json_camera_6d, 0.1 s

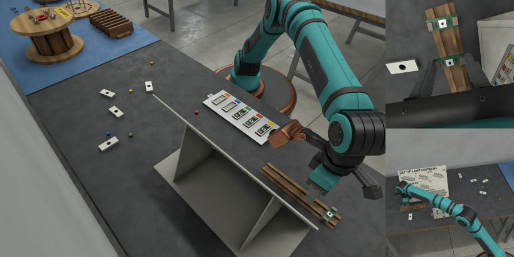R 316 160 630, 1 68 74, -76 49 -43, 47. Base. Camera 636, -1 -67 -74
{"arm": {"position": [0.316, 0.160, 0.630], "rotation": [0.648, 0.556, -0.521, -0.762, 0.485, -0.429], "gripper": 0.047}, "base": [0.000, 0.000, 0.000]}

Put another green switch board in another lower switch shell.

{"arm": {"position": [0.291, 0.107, 0.647], "rotation": [0.648, 0.565, -0.511, -0.762, 0.482, -0.432], "gripper": 0.042}, "base": [0.000, 0.000, 0.000]}
